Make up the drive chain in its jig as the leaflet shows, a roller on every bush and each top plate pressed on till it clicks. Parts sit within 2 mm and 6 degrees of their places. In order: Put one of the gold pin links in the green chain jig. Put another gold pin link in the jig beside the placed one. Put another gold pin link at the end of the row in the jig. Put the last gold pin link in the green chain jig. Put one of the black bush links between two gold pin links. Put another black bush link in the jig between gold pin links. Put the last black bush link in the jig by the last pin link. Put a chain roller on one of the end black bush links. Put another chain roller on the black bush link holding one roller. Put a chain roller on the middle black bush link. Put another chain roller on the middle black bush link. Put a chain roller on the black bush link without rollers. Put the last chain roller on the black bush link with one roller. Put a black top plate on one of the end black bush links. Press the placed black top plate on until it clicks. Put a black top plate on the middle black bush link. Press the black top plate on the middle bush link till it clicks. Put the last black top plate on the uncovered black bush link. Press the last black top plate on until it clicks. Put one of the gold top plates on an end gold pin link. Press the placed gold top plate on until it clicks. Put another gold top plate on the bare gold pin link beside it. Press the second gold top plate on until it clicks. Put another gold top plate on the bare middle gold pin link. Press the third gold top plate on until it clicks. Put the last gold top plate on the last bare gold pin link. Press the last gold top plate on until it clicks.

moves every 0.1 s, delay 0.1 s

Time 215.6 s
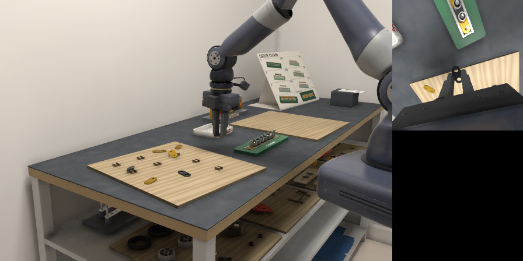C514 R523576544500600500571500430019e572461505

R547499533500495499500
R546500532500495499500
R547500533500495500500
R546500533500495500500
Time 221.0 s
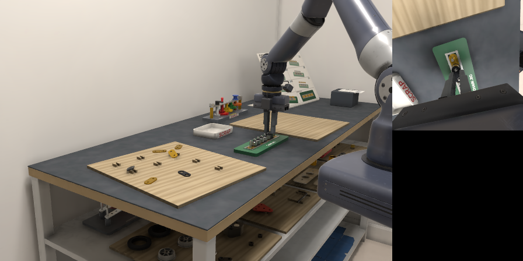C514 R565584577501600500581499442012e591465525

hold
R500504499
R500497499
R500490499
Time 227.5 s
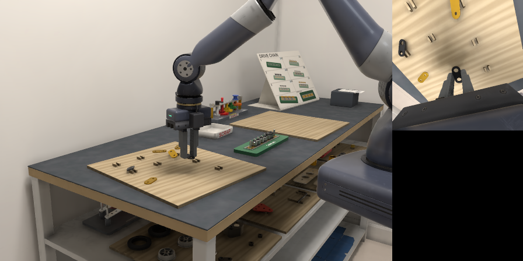C514 R501578501500600500585500553019e561461484

R530496532500518500500
R530499532500518500500
R531499532500518500500
R531500532500518499500
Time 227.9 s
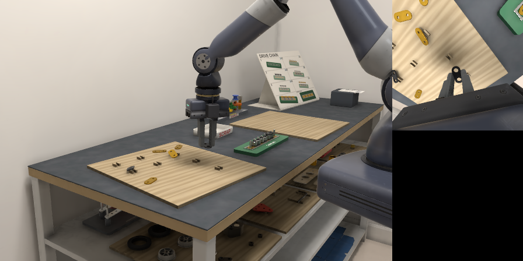C514 R513576515500600500596500528019e568458491

R530499532501518499500
R530499532501518500500
R530499531500518500500
R531500530500518500500
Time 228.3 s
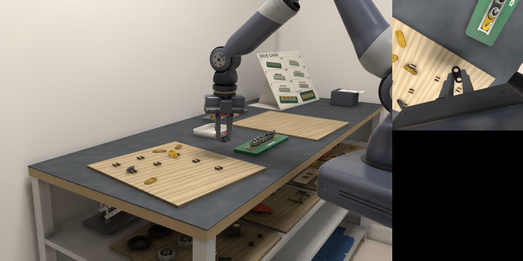C514 R526576530500600500600500501019e574456498

R530500531500518500500
R530499531500517499500
R530499531500517499500
R530499531500518500500
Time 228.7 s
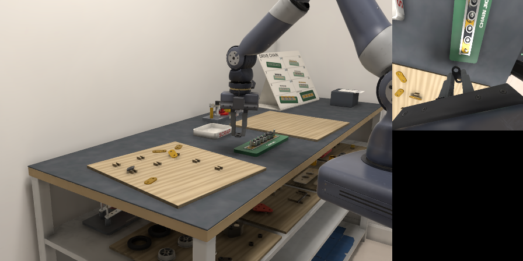C514 R537576542500600499597499477019e579456504

R530500531501518500500
R531501532501517500500
R531502532500516500500
R529504529500512500500
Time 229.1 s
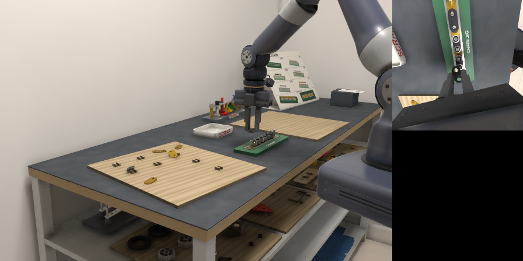C514 R550577558500600499586500449019e586458513

R523507523500507499500
R514509513
R506509505
R501505501501500500500
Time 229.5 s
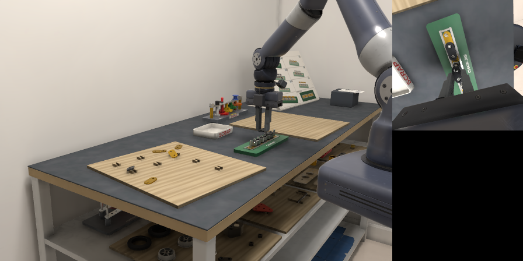C514 R558580567501600499581499442019e588461518

R500501500
hold
hold
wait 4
R501500499
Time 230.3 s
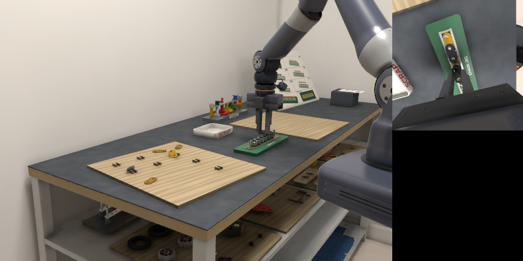C514 R558581567501600500581499442019e588461518

hold
hold
R500499499
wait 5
R502502500
R502505500499499501500
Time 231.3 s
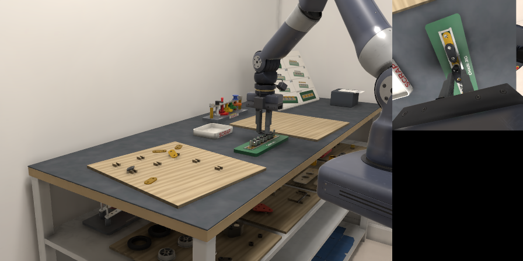C514 R558581567501600500581499442019e588461518

R502506500
R501505500
R500504499
R500502499
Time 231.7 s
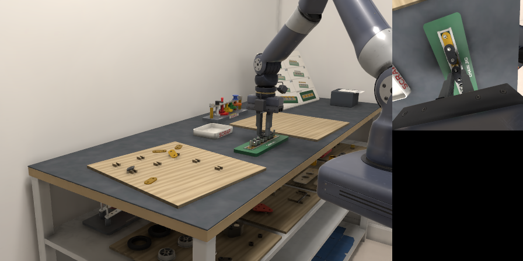C514 R558584567500600498582499442019e587462520

R500501499
R501501500500500500510
R501501500500500500505
hold
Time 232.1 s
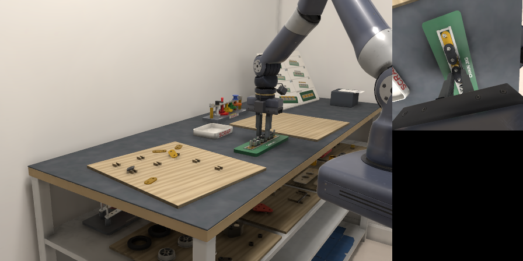C514 R558585567500600499582499442023e587463520

hold
R501498499
R501496499
R501494499
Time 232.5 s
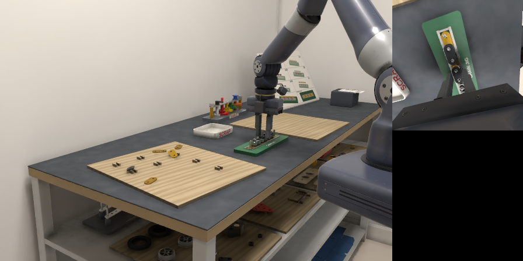C514 R558585567500600498582499442024e587463520

R501494500
R501496500
hold
hold
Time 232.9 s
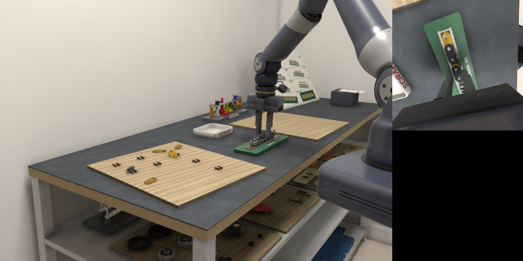C514 R558583567500600499582499442024e588462519

R500499499500500500488
hold
hold
hold
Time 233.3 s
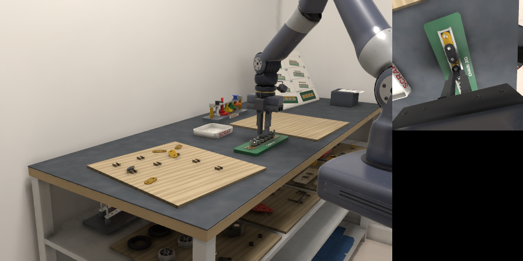C514 R558583567500600499582499442012e588462519

R501501500
R501503500
R501506499
R501507499
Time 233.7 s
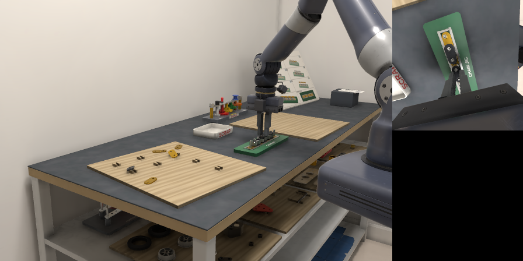C514 R558584567500600498582499442012e587462519

R501508499
R501511499
R501511499
R501511499
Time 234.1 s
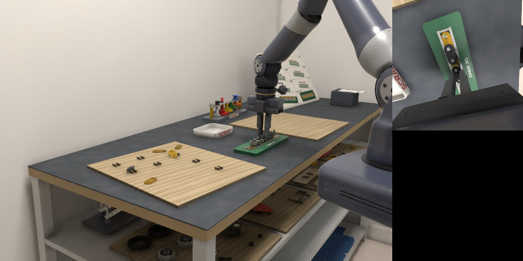C514 R558584567500600499582500442012e587463520

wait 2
R501504499
R501498499
R501491499
R499486499
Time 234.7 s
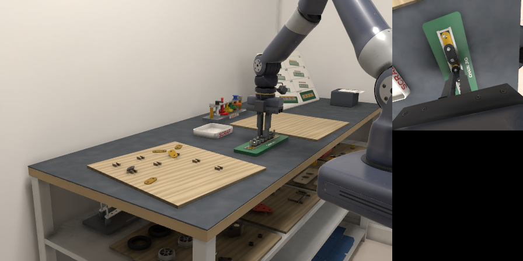C514 R558584567500600498582499442012e587463520

R495485496
R488488491500500500520
R476492484501498499500
R466497477501496498500
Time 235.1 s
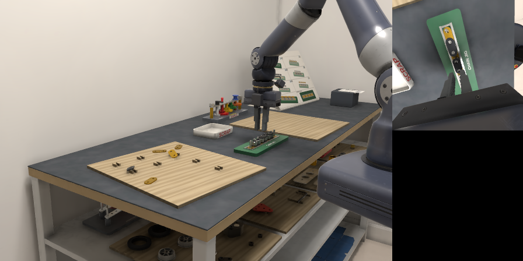C514 R554578564500600499582499442019e587460516

R460499473501493496500
R458499471502490495500
R457499471502489495500
R457499471502489495500
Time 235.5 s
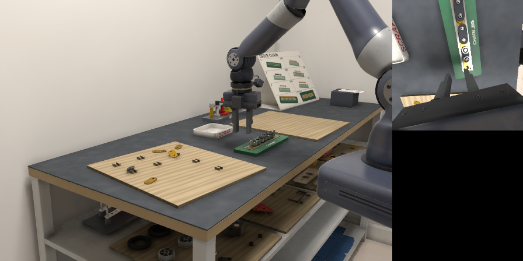C514 R535578550508600503589494455032e575461507

R458500473503489495500
R457500472503488495500
R458499472503489495500
R458499472503489495500
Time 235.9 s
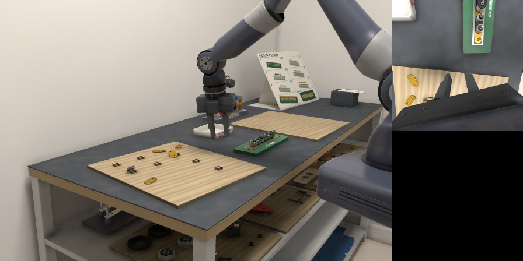C514 R516578538515598510595488470032e563465499

R458499473503489495500
R458499473504489495500
R457499472504488496500
R458499473504488496500
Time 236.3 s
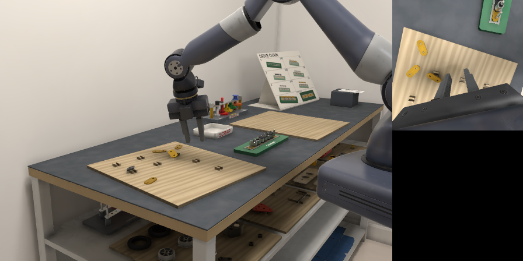C514 R498577525520596519597482486032e551473491

R458499473504489496500
R458500473505489496500
R458500473505489496500
R458499473505489497500
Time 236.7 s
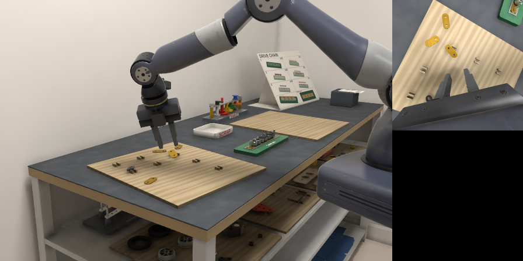C514 R479577513522593529597476501032e540485482

R458500474505490497500
R460501475504491498500
R466505478503494499500
R473508483502497499500
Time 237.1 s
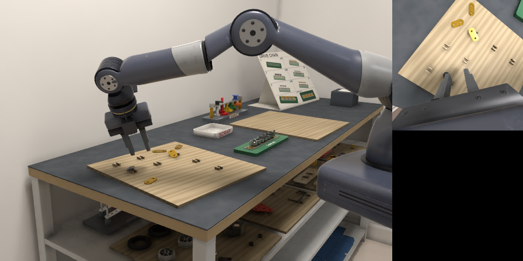C514 R463578502521590537596473511032e533499475

R485510490
R495509495500499501500
R499504499
hold
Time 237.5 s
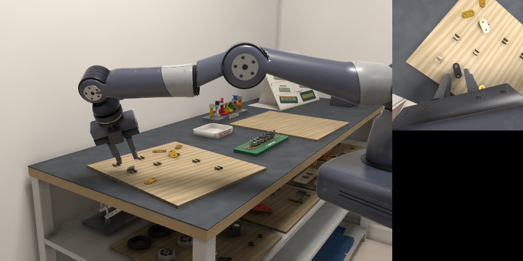C514 R457582498521590538595472513032e529517471

hold
hold
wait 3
R502498501
hold
